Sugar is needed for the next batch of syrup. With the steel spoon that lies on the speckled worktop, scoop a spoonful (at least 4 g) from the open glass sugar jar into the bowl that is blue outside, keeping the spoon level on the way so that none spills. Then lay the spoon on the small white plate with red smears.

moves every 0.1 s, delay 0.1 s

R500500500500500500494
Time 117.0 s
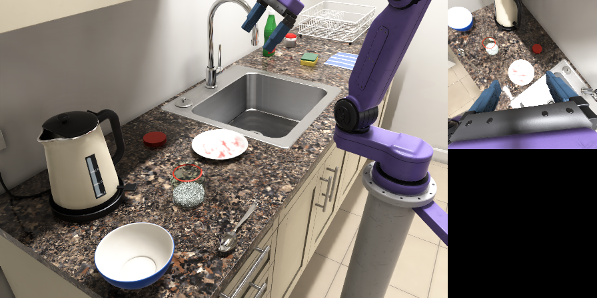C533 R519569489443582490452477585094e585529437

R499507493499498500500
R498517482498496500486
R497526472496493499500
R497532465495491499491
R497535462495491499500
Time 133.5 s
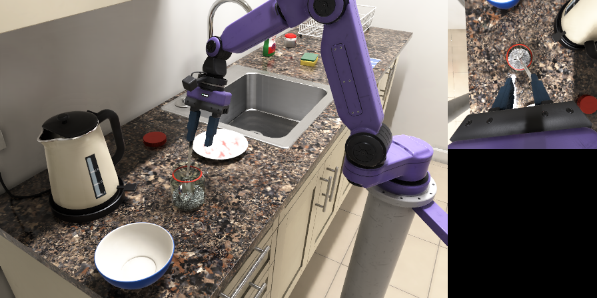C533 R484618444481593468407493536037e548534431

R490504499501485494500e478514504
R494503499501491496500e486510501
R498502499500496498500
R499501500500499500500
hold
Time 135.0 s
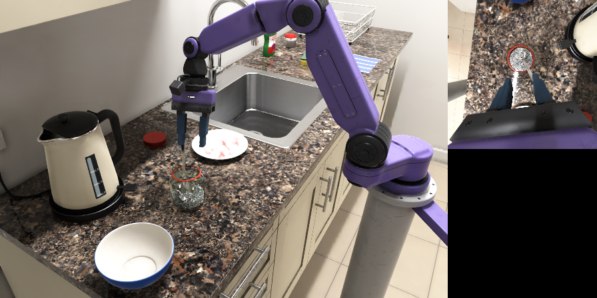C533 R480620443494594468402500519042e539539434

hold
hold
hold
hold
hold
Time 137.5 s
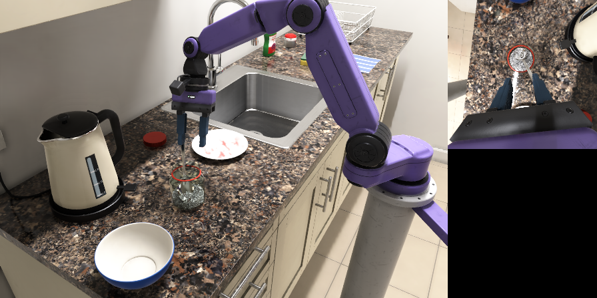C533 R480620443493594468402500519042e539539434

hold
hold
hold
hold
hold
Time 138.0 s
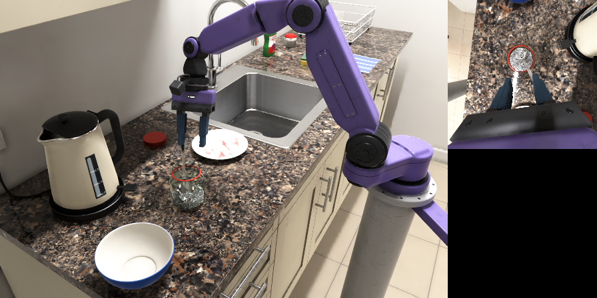C533 R480620443493594468402500519042e539539434

hold
hold
hold
hold
hold
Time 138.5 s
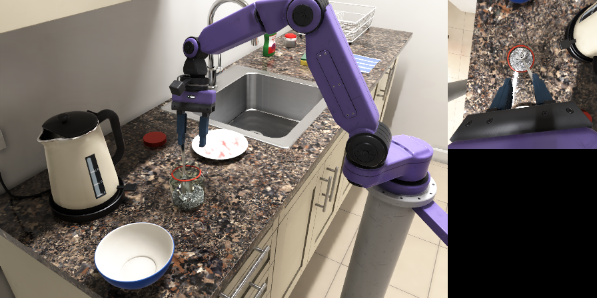C533 R480620443493594468402500519042e539539434

hold
hold
hold
hold
hold
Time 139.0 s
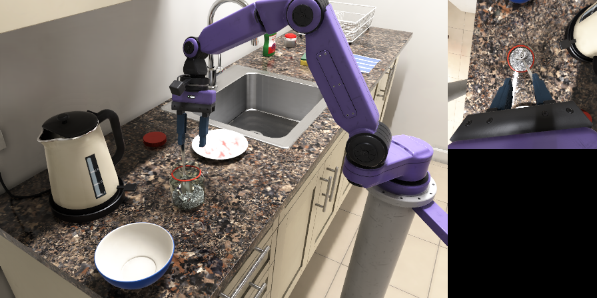C533 R480620443493594468402500519042e539539434

hold
hold
hold
hold
hold
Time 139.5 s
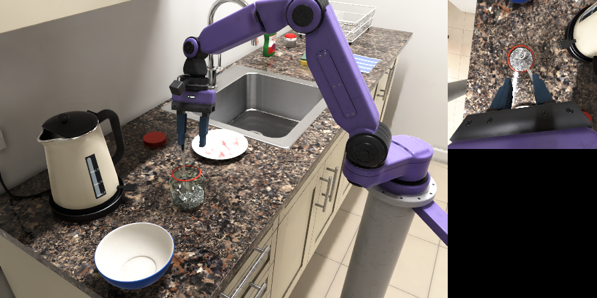C533 R480620443493594468402500519042e539539434

hold
hold
hold
hold
hold
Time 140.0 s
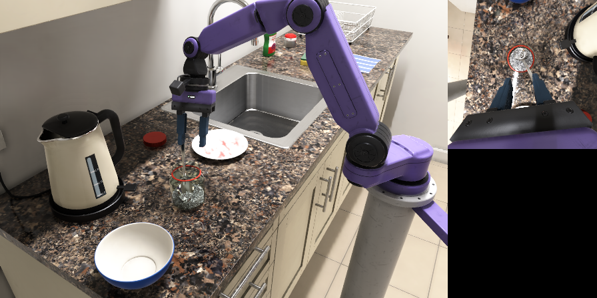C533 R480620443493594468402500519042e539539434

hold
hold
hold
hold
hold
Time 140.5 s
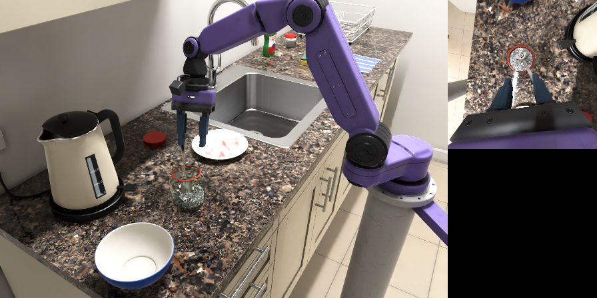C533 R480620443493594468402500519042e539539434

hold
hold
hold
hold
hold
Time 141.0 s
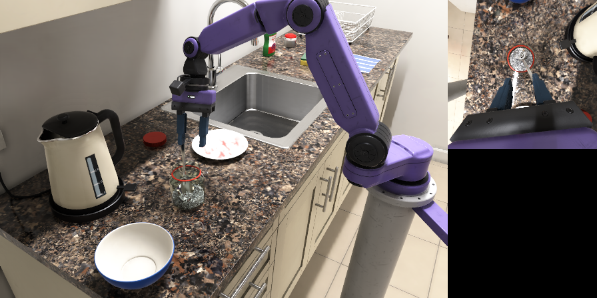C533 R480620443493594468402500519042e539539434

hold
hold
hold
hold
hold
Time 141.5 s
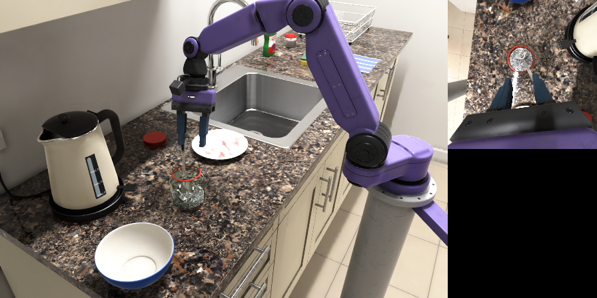C533 R480620443493594468402500519042e539539434

hold
hold
hold
hold
hold
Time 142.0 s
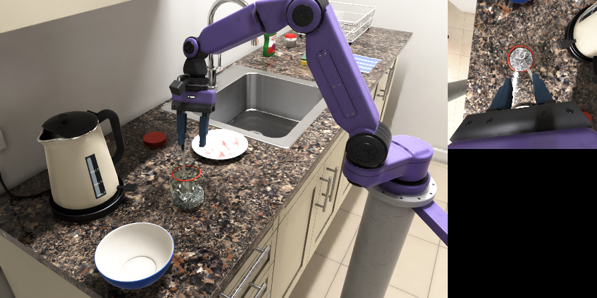C533 R480620443493594468402500519042e539539434

hold
hold
R501498496
R503496492
R503494489503498499500
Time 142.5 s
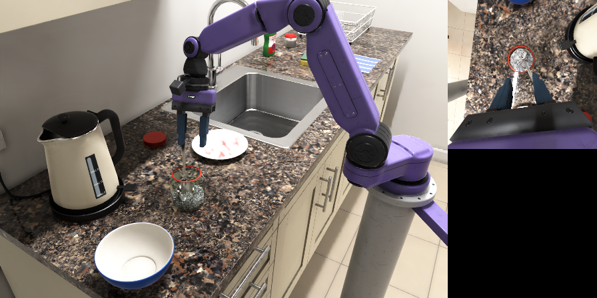C533 R480619442493594468402500519042e539539433

R502494488505496499500
R498497490508494500500
R495501494511492499500
R493504495514491499500
R492506498515490499500
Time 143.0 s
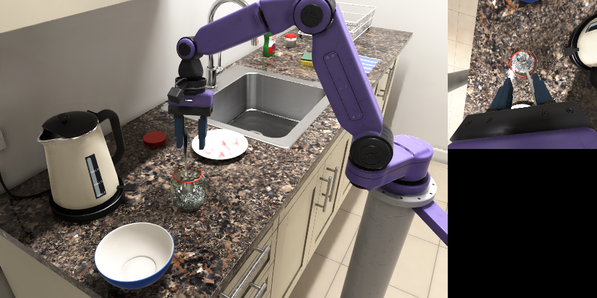C533 R480618437498598482400499508042e540537427

R491507498514490499500
R492506499513491499500
R495503498508494500500
R498502500503498500500
R500501500501499500500
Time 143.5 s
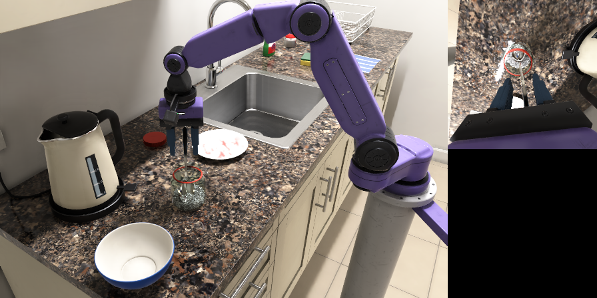C533 R476620436500600502400500493042e538539421

hold
hold
hold
hold
hold
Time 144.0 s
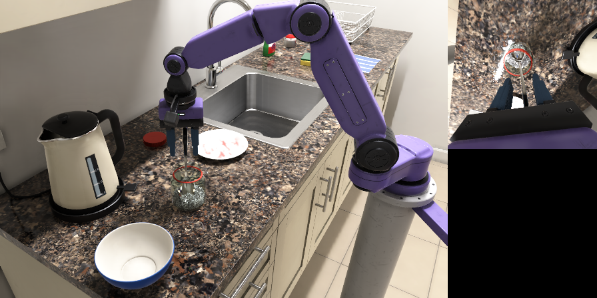C533 R476621436500600503400500492042e537539421

hold
hold
hold
hold
hold
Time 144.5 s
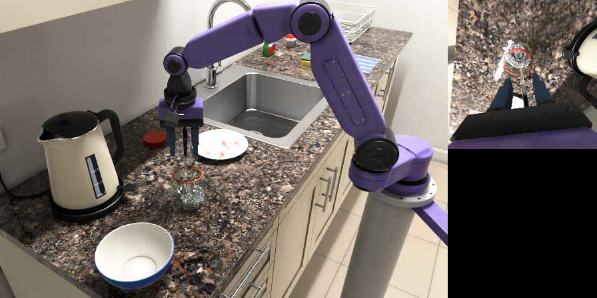C533 R476621436500600503400500492042e537539421

hold
hold
hold
hold
hold
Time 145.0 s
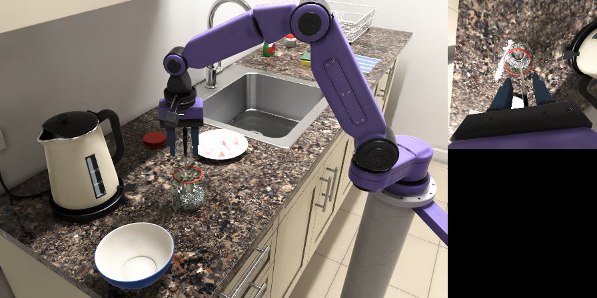C533 R476621436500600503400500492042e537539421

hold
hold
hold
hold
hold
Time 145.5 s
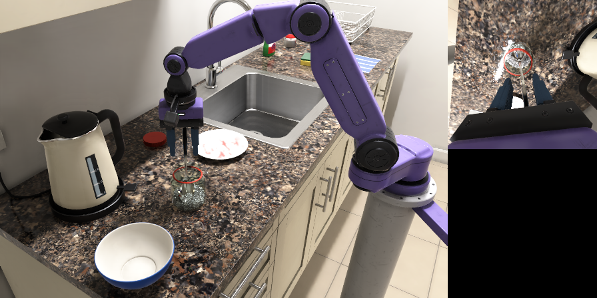C533 R476621436500600503400500492042e537539421

hold
hold
hold
hold
R500504505499500500500
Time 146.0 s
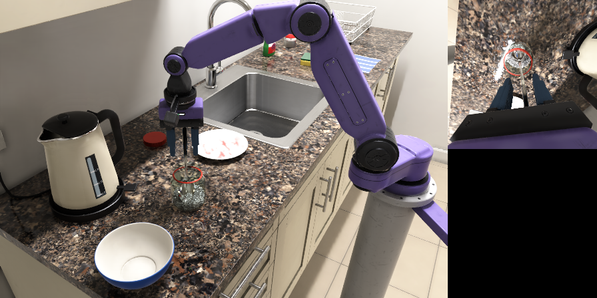C533 R476621436500600503400500492042e537539421

R500509509497501499500
R501511511497501499500
R500510510497500500500
R500506506
hold
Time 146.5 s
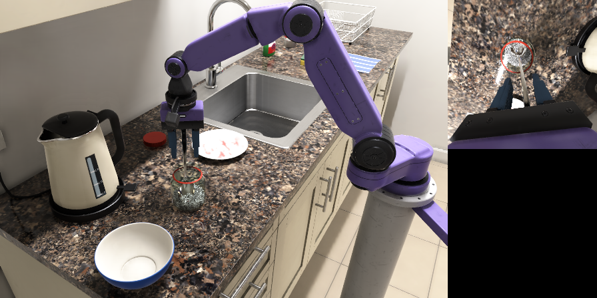C533 R476625441500600498400500493042e535541424

hold
R500500500500500500460
R500500500500500500460
R500500500500500500460
R500500500500500500467
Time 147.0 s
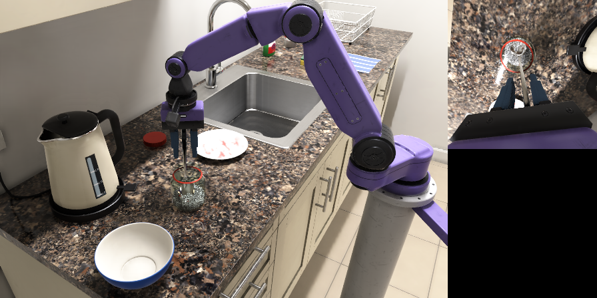C533 R476625441500600498400500493018e535541425

hold
hold
hold
hold
hold
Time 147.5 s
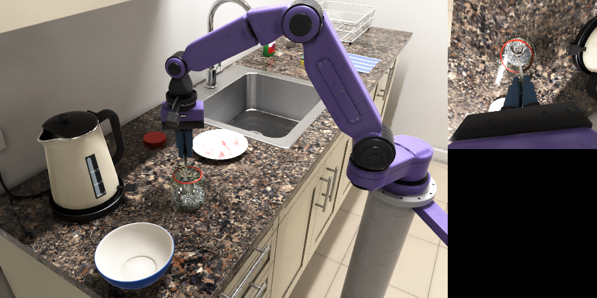C533 R476625441500600498400500493010e535541425

hold
hold
hold
hold
hold
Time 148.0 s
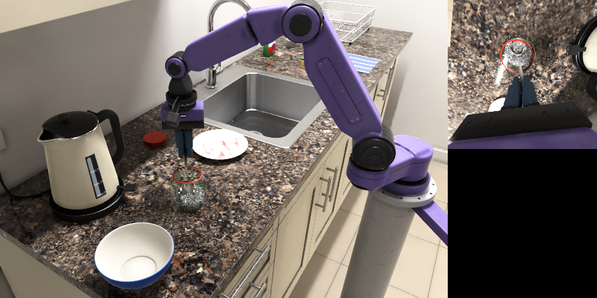C533 R476625441500600498400500493010e535541425

hold
hold
hold
hold
hold
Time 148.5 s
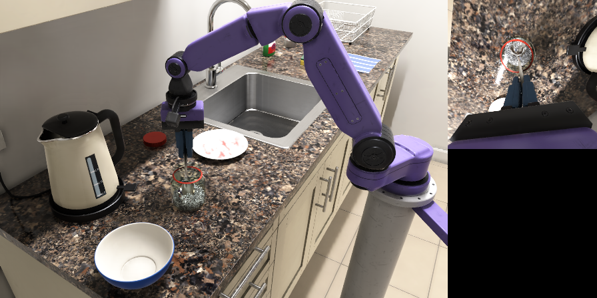C533 R476625441500600498400500493010e535541425

hold
hold
hold
hold
hold
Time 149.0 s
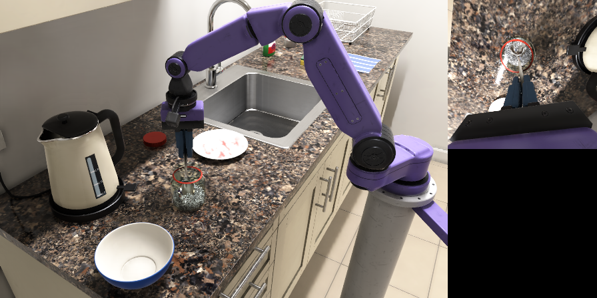C533 R476625441500600498400500493010e535541425

hold
hold
hold
hold
hold
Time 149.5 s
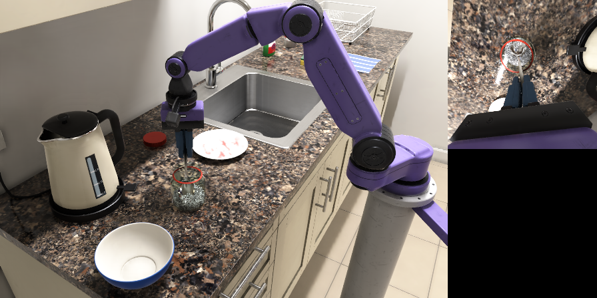C533 R476625441500600498400500493010e535541425

hold
hold
hold
hold
hold
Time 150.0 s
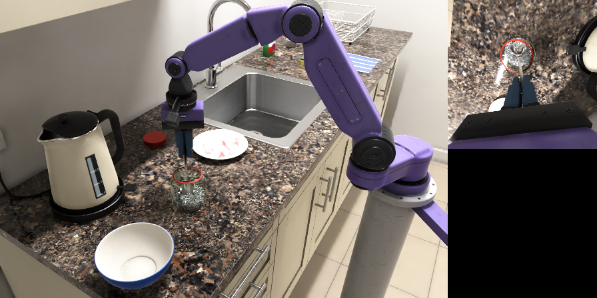C533 R476625441500600498400500493010e535541425

hold
hold
hold
hold
hold
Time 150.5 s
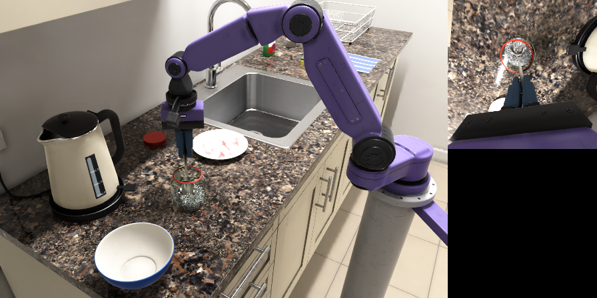C533 R476625441500600498400500493010e535541425

hold
hold
hold
hold
hold
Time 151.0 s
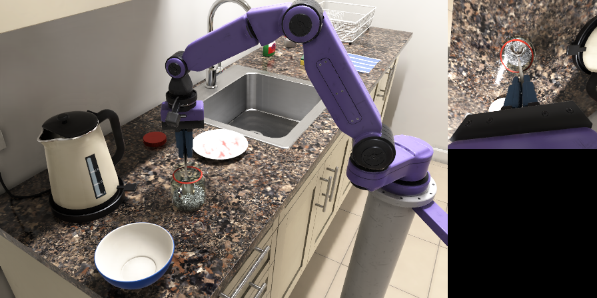C533 R476625441500600498400500493010e535541425

hold
hold
hold
hold
hold
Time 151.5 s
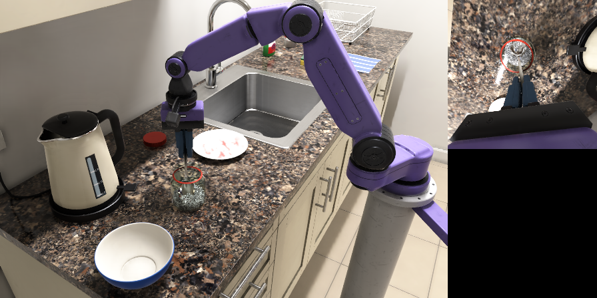C533 R476625441500600498400500493010e535541425

hold
hold
hold
hold
hold
